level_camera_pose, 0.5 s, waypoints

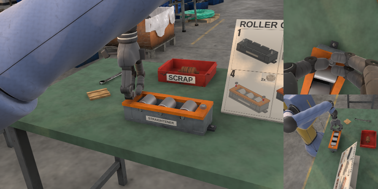R -60 384 828, 0 100 0, 24 0 97, 4, tips 0 -15 158, 15 10 159, -15 12 160. Base. Camera 1306, -4 42 91, 100 8 0
R485596457500600500524500597004t500500500i500500500m500500500 B500500500

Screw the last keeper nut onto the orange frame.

R485596457500600500551500586000t500504499i500498499m500494496
